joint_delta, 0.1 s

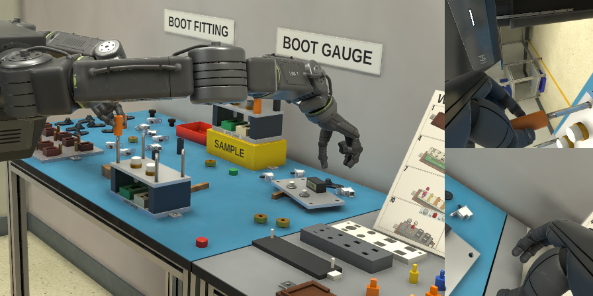R joints 100 43 -110 72 73 -52 49, 683 -301 122, 0 0 -100, 98 -19 0, 42, tips 13 12 104, 20 66 106, 5 67 106, -8 34 55, -18 33 50. L joints 86 56 -92 123 144 -55 -136, 348 38 168, 19 -77 -61, 96 27 -4, 6, tips 13 -26 104, 13 -52 105, 6 -38 53, -8 -35 47, -18 -35 43. Torso joints 653. Base. Camera -338 -1383 549, 54 80 -27, 83 -55 4

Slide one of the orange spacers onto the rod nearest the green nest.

R500500500500500500500501t500500500i500500500m501500500l500500500 L493499497501494504497494t501487496i502514495m500500500r500501501l500500500 B500500500
